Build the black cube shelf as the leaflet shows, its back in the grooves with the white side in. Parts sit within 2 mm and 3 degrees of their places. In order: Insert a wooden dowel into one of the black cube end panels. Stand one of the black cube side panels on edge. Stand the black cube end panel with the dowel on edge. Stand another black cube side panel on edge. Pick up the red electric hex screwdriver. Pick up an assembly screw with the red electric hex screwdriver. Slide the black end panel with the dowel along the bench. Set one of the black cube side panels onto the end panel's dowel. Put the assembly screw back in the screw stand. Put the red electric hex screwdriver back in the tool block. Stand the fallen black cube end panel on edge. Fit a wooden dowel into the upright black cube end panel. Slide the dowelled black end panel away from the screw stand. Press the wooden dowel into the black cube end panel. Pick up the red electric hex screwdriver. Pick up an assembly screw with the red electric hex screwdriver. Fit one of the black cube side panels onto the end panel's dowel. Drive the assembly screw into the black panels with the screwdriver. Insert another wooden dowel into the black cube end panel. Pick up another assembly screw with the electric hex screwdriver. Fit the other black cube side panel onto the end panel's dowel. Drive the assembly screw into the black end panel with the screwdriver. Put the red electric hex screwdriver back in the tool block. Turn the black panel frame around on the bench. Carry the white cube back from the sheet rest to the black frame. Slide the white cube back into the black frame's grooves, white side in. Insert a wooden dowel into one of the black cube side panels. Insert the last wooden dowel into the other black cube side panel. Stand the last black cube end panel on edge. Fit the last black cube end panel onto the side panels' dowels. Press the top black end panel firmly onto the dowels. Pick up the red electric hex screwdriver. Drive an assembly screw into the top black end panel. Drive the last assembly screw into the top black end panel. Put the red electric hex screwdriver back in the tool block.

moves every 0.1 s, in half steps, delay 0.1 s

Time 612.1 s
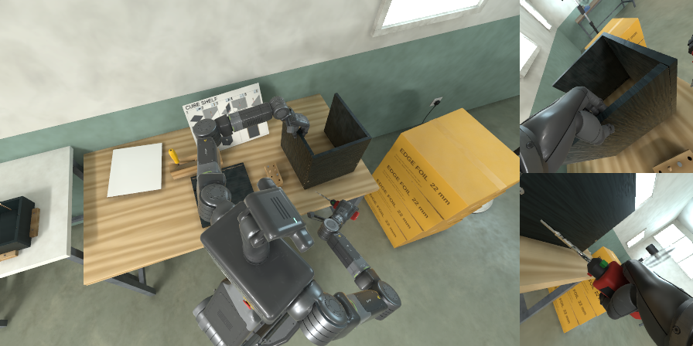C560 R597801376547584527542452577000t517539619i520553623m505544619r488546619l472561609e598755274 L542755449500600500403500474009t513469624i520445625m502446624r488448621l471449609e446714418

R523464516509472473500e525472492
R519466518507472472500t501527486r500498499l499498500e523472493
R518464519507470472500e522472495
R518464519507470472500e519476492
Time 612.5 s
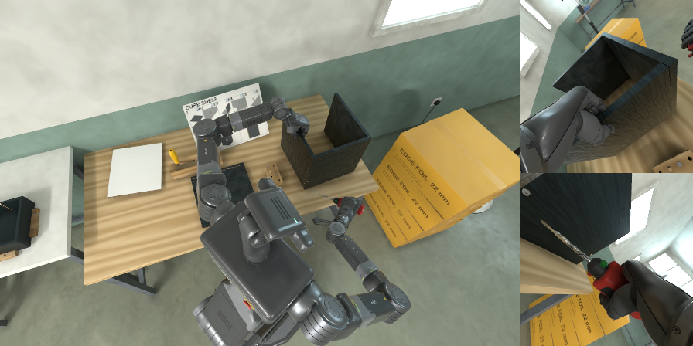C560 R601795379554574539520443580000t517539619i520553623m505544619r488546619l472561609e602750271 L542755449500600500403500474009t513469624i520445625m502446624r488448621l471449609e446714418

R515462520509470473500e516476493
R509462520509470473500e514478496 Lt505453473r501505498
R504462521509470473500e513480497
R499464520509472473500e512484502
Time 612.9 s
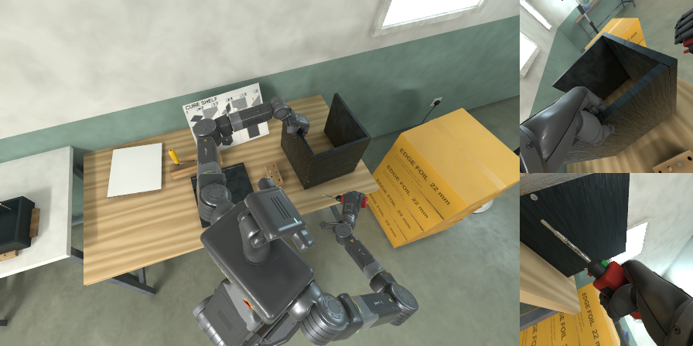C560 R604787385558560556490438577000t517539619i520553622m505544619r488546619l471561609e606745270 L542755449500600500403500474009t513469624i520445625m502446624r488448621l471449609e446714418

R494464521509472473500
R488464521507470472500
R482464522507470472500
R477464522507470472500
